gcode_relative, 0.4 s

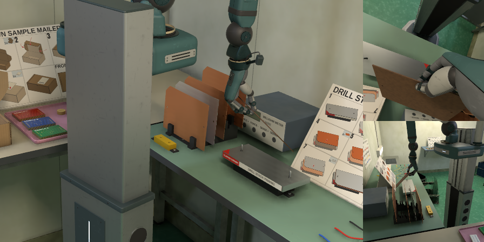R 351 -132 206, 57 -35 -74, -62 41 -67, 0, tips 15 41 124, 20 52 125, 5 53 125. Base. Camera -1028 -1142 849, 67 63 -38, 70 -72 5

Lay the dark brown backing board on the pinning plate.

G91 G1 X-16.6 Y-35.7 Z-39.5 A-5.9 B-13.6 C-5.4 S0.3
M100 (middle) 0.1 -1.0 -0.9
